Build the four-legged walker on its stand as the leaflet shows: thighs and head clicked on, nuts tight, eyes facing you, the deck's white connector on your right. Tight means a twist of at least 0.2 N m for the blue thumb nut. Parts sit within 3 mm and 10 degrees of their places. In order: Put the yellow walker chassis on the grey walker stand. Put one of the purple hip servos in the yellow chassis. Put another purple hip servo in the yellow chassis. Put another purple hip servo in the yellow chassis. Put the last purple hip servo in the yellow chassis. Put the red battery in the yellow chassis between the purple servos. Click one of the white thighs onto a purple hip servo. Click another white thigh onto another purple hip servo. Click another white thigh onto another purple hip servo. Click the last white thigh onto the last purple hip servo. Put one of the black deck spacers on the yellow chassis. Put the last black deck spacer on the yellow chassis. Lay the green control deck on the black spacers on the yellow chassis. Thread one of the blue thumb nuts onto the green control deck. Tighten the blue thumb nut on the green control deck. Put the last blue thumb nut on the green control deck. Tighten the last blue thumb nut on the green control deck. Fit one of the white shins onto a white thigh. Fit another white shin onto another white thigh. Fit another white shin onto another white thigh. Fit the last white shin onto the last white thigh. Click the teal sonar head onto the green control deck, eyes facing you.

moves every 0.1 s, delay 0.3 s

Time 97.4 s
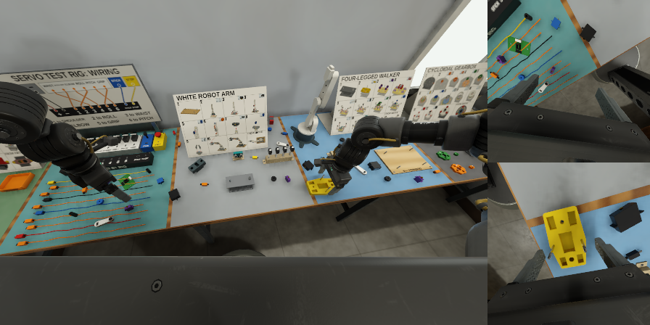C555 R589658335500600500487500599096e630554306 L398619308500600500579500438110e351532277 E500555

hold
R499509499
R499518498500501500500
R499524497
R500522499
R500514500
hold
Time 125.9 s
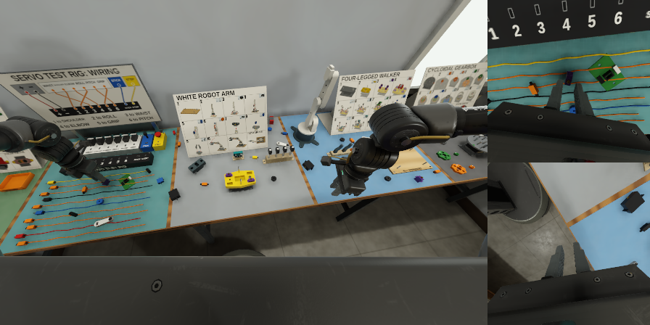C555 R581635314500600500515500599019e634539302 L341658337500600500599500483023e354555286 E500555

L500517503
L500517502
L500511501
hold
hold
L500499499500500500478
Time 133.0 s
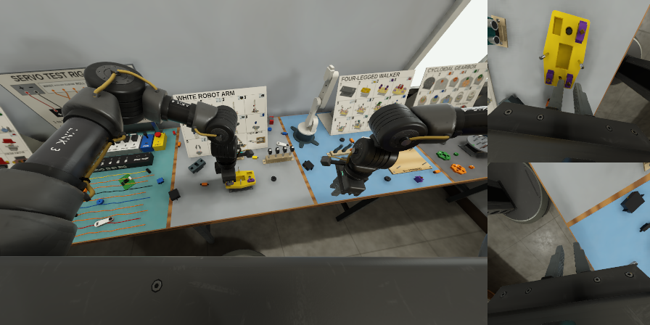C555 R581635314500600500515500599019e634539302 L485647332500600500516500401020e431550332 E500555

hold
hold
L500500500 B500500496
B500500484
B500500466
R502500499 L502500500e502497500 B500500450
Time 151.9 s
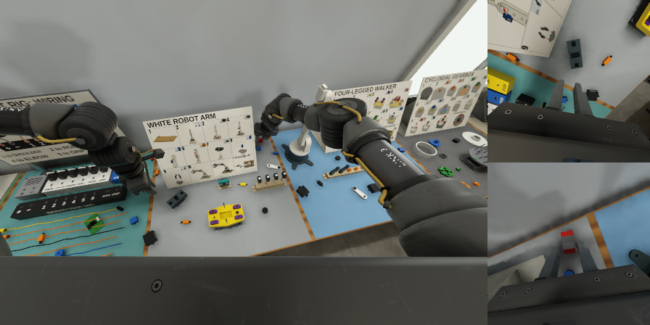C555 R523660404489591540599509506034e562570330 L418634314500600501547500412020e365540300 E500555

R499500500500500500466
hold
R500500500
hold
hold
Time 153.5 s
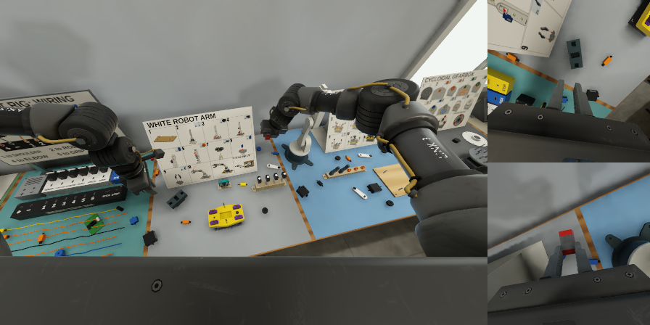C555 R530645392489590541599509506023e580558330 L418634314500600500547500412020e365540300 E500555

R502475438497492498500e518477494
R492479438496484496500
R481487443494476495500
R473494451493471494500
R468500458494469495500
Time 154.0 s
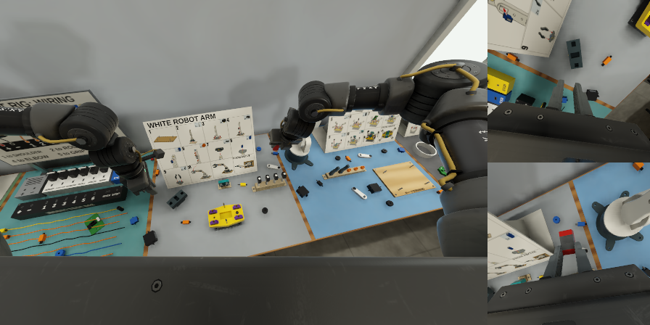C555 R534631363487591539599508513023e598547326 L418634314500600500547500412020e365540300 E500555

R467501460494468496500
R467501461495468498500
R467500461495467499500
R467500461496467500500
R467499461497467501500e477501505
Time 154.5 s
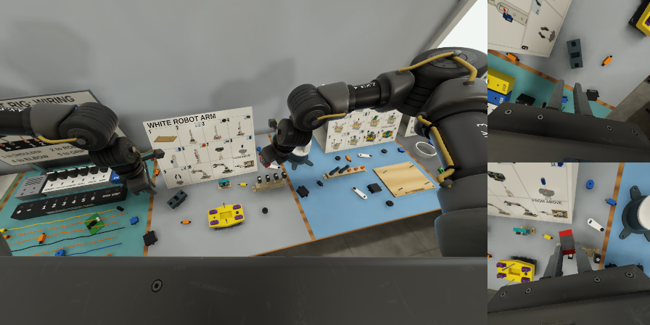C555 R521629340480595522582504558023e593542328 L418634314500600500547500412020e365540300 E500555

R468500462498468503500e478502504
R468499461498468504500
R469499461498468505500
R468499461499468506500
R469499463499469507500
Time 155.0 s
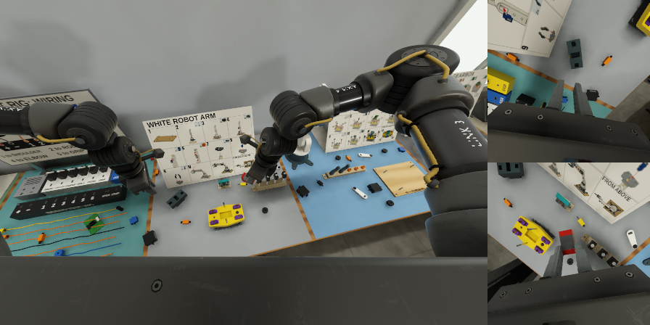C555 R505628321472596504539508592023e582542330 L418633314500600501547500412020e365540300 E500555

R471501465500472508500
R476510471500477507500
R482521478500483506500
R490532488500490504500
R497536495
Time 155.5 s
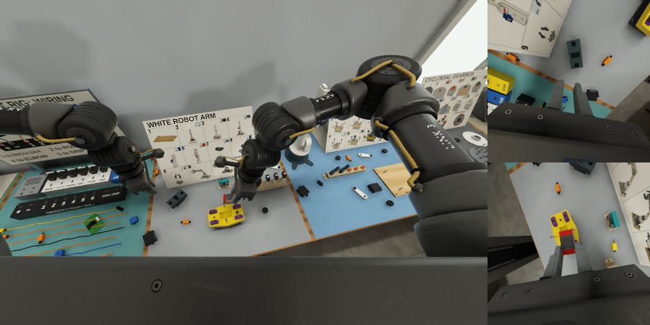C555 R490629303464592486487510599023e571547332 L418633314500600501547500412020e365540300 E500555

R500534500
R501527501e500519497
R501516500
hold
hold
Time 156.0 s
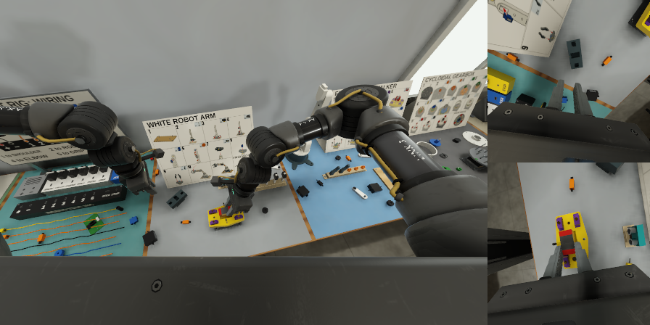C555 R486644299462591481474509596023e568562331 L418633314500600501547500412020e365540300 E500555

R500500500
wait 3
R499502500
R499504500499501500500
R499505500
R500505500
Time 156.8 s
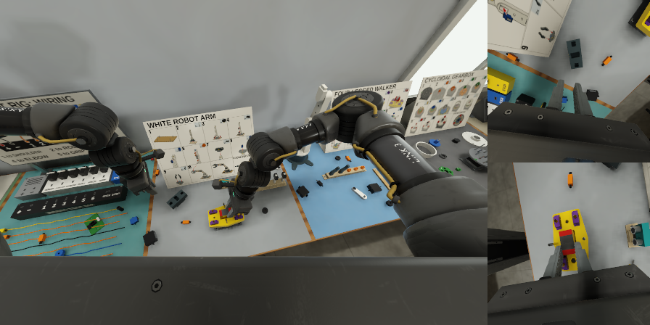C555 R486647299462591481475509596023e568565331 L418634314500600501547500412020e365540300 E500555

R500506500
R500508500
R500509500
R500508500
R500505500
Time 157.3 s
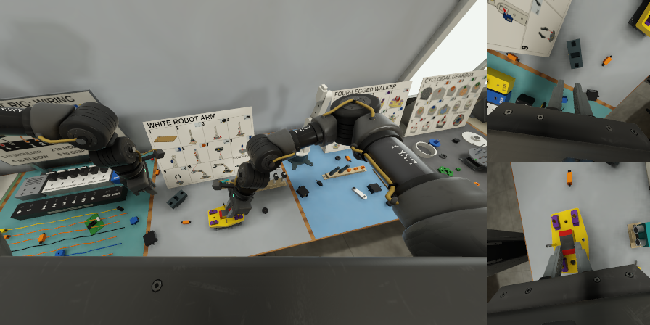C555 R486650299462591481475510596023e567567330 L418634314500600501547500412020e365540300 E500555

hold
hold
R500500500500500499510
R500499500500500499508
R500494500500500500500
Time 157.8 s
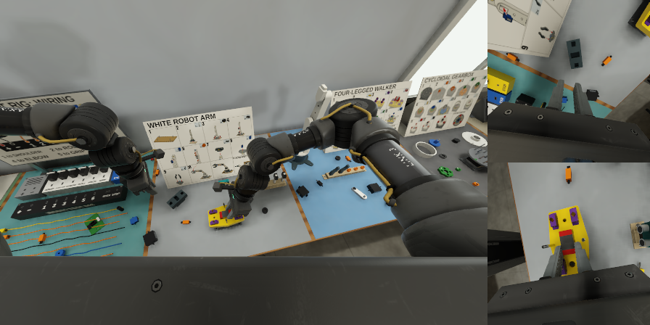C555 R486653299462591481475510596023e567570330 L418634314500600501547500412020e365540300 E500555

R500487500
R500478500
R501473499
R501475500
R500481500
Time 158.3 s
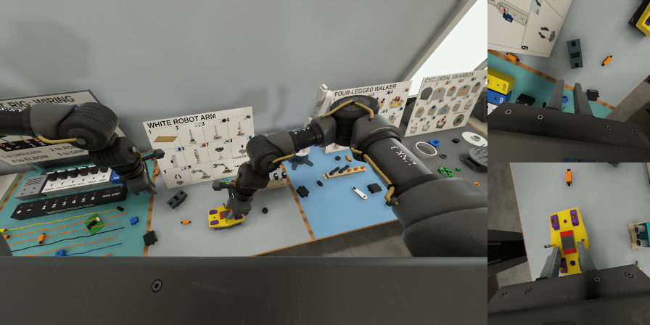C555 R485649299462591481476510596031e567568330 L418634314500600501547500412020e365540300 E500555

R500490500
hold
hold
hold
R510501502500502499495
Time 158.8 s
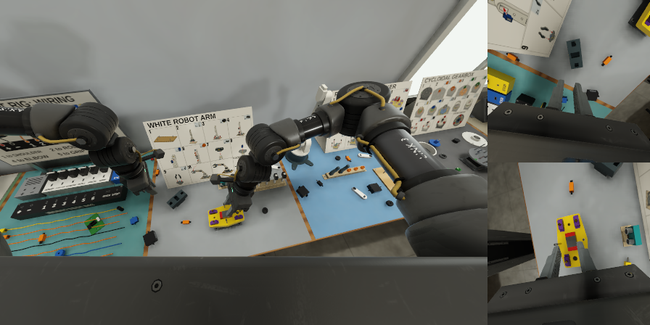C555 R486640299462591481476510596031e567560332 L418634314500600501547500412020e365540300 E500555

R521501505499505497500
R539501509498508495500
R552501512498511494500e543489496
R562501514498513493500
R567501516498514492500
R569502516497515492500
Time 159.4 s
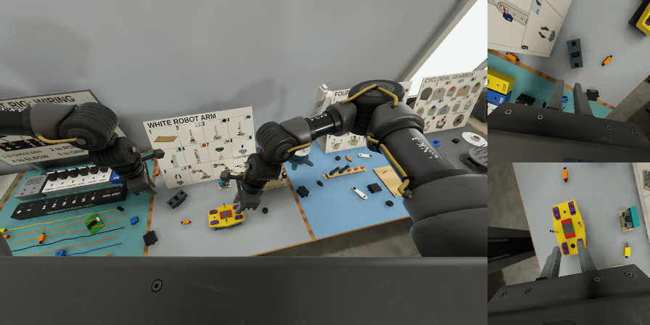C555 R496640301465592482483512598031e574559331 L419634314500600501547500412020e365540300 E500555

R569502516498515492500
R568502516498515492500e552486478
R568501516499515492500
R569501517499515492500
R569501515499515492500
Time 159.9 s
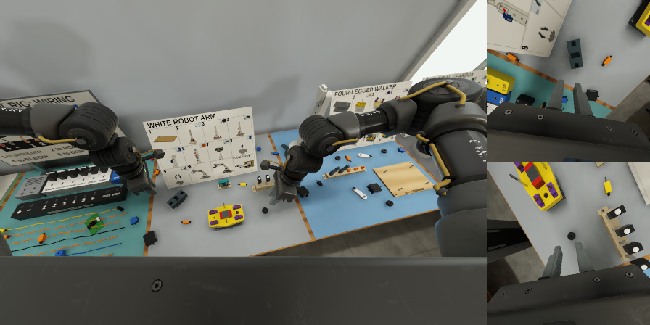C555 R528641309473595487510516598026e602554325 L418634314500600501547500412020e365540300 E500555

R569502516500515492500
R568502516500515493500
R568502517500516493500e534491467
R568501516500516493500
R568501516501515493500
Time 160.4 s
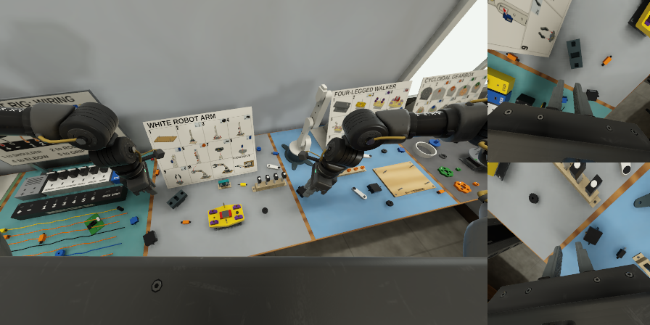C555 R562642317482598492536514592026e626549310 L418634314500600501547500412020e365540300 E500555

R568501516501515493500
R568501516502515493500
R567503516502516493500
R563510515502514494500
R555518514502513494500e506505490
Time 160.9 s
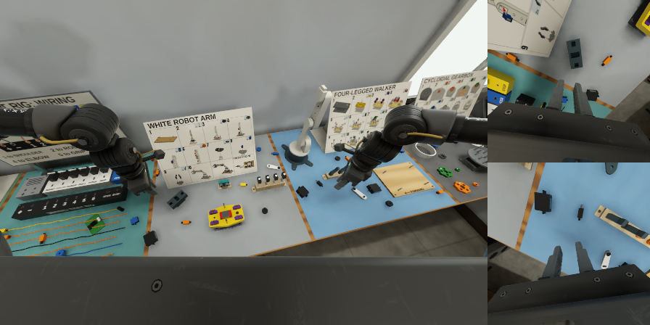C555 R596643325491600496561509579026e641547294 L418635314500600500547500412020e365541300 E500555

R540527510502509496500
R525532507502506497500
R512532504
R505527502
R501516501
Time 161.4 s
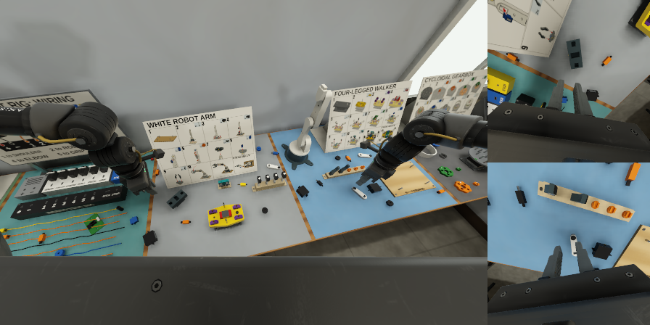C555 R622650332499600499576501565026e647548286 L418634314500600501547501412020e365540300 E500555

hold
R499500500
hold
hold
hold
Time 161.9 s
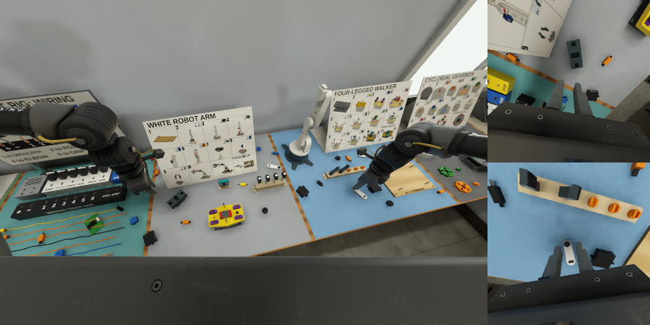C555 R624659332500600500577500564026e645554288 L418634314500600501547500412020e365540300 E500555

hold
R499508499500502500500
R499516498500504500500
R499521497
R500519498500502500500
R500513499
hold
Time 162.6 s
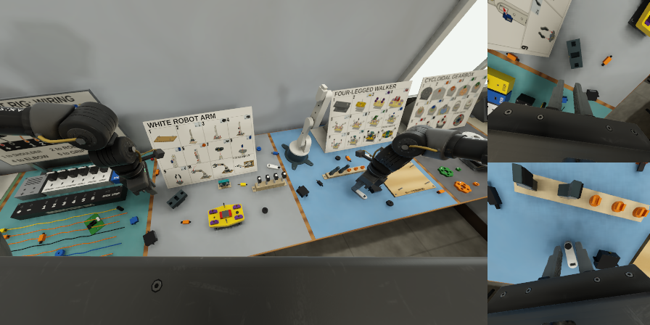C555 R624663332500600500579500561026e645555288 L418634314500600501547500412020e365540300 E500555

hold
R500499500500500500474
hold
hold
hold
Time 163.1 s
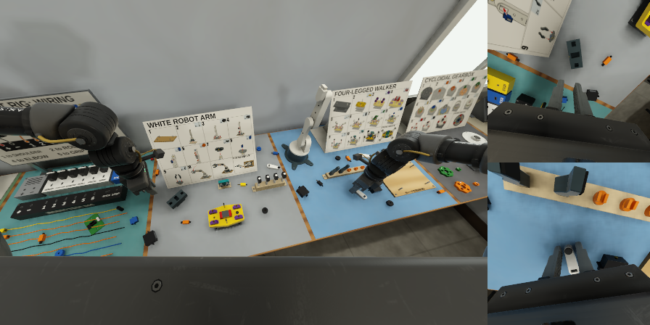C555 R624668331500600500580500560026e644558289 L418634314500600501547500412020e365540300 E500555

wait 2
R499491500
R499480500
R499464500
R497453499500499500500e507474491 Le500501500
R487445497499495500500
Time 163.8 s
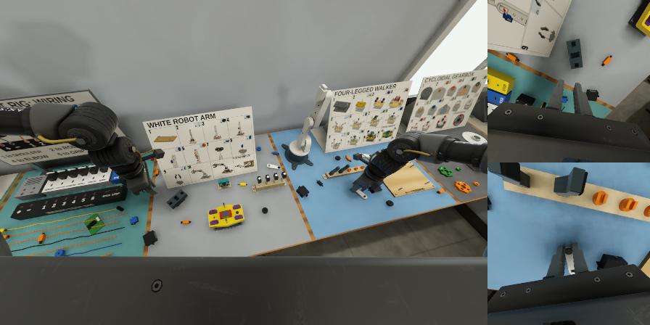C555 R624667331500600500580500560016e644558289 L418634314500600501547500412020e365540300 E500555

R475445495499490500500
R461455492499483499500
R449468490499478499500
R440483489499475500500
R436493488499473500500e475492535
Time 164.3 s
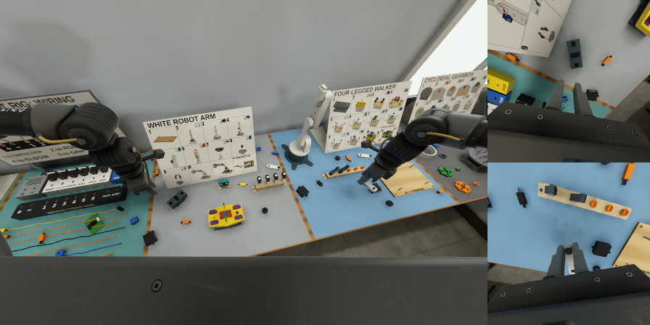C555 R619645331500600501576500565016e647547285 L418634314500600500547500412020e365541300 E500555

R434499487499472500500e468495541
R434500487499472501500e464496542
R434501487500473501500e460499542
R434500487500473501500e453499543
R435500487500473500500e447500543
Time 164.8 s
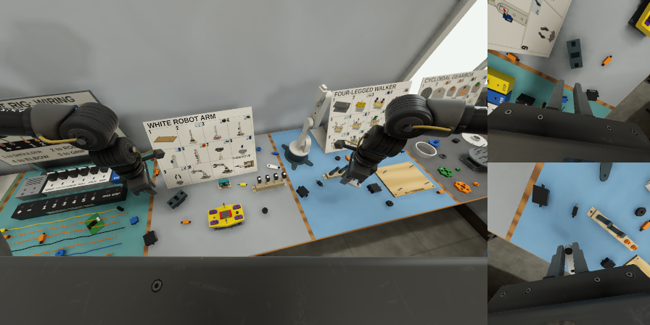C555 R591636325501600500543499590016e638541298 L418634314500600501547500412020e365541300 E500555

R435500487499472500500e441501541
R436501487499473500500e435499537
R435500487500473501500e433499532
R436499488500473501500
R435500487500473501500
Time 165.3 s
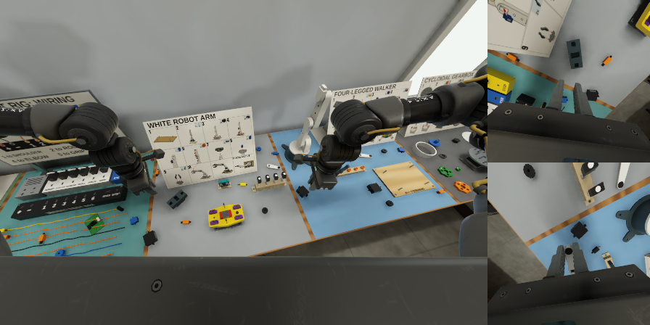C555 R559636319501600500498500600016e613541319 L418634314500600501547500412020e365541300 E500555

R436500487500473500500
R435500488500473500500
R435500488500473500500
R437500488500473500500
R442500488500475501500e439499494
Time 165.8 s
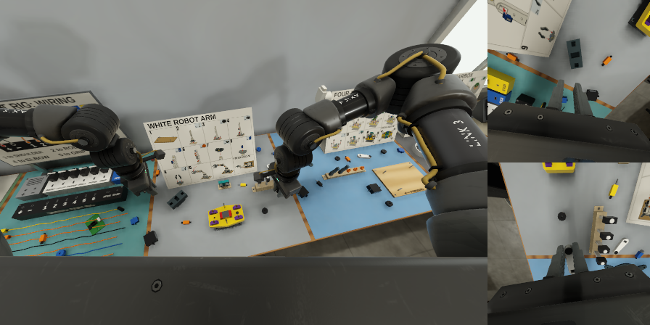C555 R528637313500600500454500589016e579542331 L418635314500600500547500412020e365541300 E500555

R450503490500479501500
R465515493500485501500
R479525496500491501500
R492530498
R498525500500499500500
